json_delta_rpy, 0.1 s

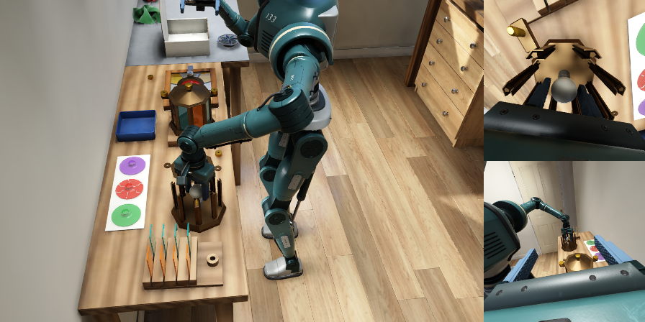R 347 -159 388, 3 100 -7, 100 -3 8, 110. L 367 432 87, 0 -1 -100, 83 -56 0, 52. Base. Camera 286 1304 1033, -4 -73 -69, -100 6 0

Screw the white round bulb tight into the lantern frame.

{"left": {"position": {"x": 0.0, "y": 0.4, "z": -0.1}, "rotation": {"roll": 0.0, "pitch": 0.1, "yaw": 2.2}, "grip": 0.44}}
